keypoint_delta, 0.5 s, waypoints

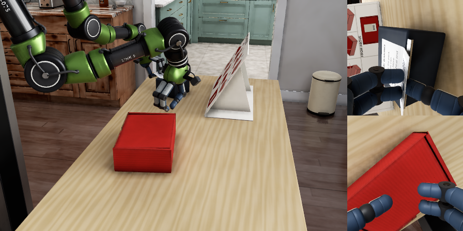R -18 434 1018, -24 96 -14, -55 -26 -79, 29, tips 0 -23 129, 12 23 131, -12 23 131. L -55 520 1640, 68 55 -49, -44 84 32, 0, tips 0 6 127, 12 -9 129, -12 -9 129. Base. Camera 600, 0 41 91, 100 0 0

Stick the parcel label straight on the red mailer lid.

R500500500502501504498499497t500500500i500500500m500500500 L511455492501499500501499500t500497499i500505498m500504498 B500500500
